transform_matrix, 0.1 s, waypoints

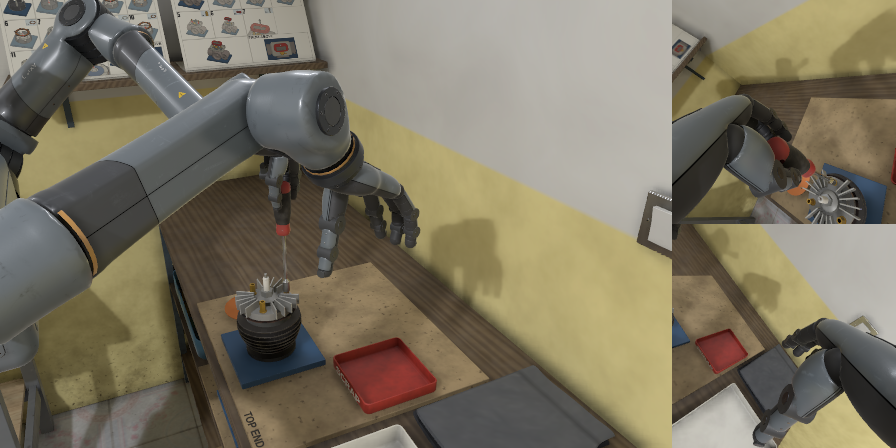R 514 -335 418, 0 1 -100, 94 35 0, 96, tips 17 -13 122, 29 106 123, 6 107 125, -18 107 121. L 549 13 351, 0 0 -100, -68 -73 0, 35, tips 16 -21 123, 26 -74 125, 6 -71 124, -13 -41 59. Base. Camera 223 -862 738, 40 81 -43, 89 -45 -2
right matrix: -0.352 0.936 0.002 0.514 0.936 0.352 0.007 -0.335 0.006 0.005 -1.000 0.418; gripper: 0.096; thumb: 0.017 -0.013 0.122; index: 0.029 0.106 0.123; middle: 0.006 0.107 0.125; ring: -0.018 0.107 0.121
left matrix: 0.732 -0.682 -0.004 0.549 -0.682 -0.732 0.002 0.013 -0.004 0.001 -1.000 0.351; gripper: 0.035; thumb: 0.016 -0.021 0.123; index: 0.026 -0.074 0.125; middle: 0.006 -0.071 0.124; ring: -0.013 -0.041 0.059
base: 0.000 0.000 0.000

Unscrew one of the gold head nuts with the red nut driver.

right matrix: -0.356 0.934 0.009 0.515 0.935 0.356 0.000 -0.335 -0.003 0.009 -1.000 0.417; index: 0.029 0.106 0.124
left matrix: 0.072 -0.997 -0.007 0.549 -0.997 -0.072 0.002 0.013 -0.002 0.007 -1.000 0.350; gripper: 0.041; thumb: 0.017 -0.018 0.123; index: 0.026 -0.076 0.125; middle: 0.006 -0.076 0.125; ring: -0.013 -0.040 0.066
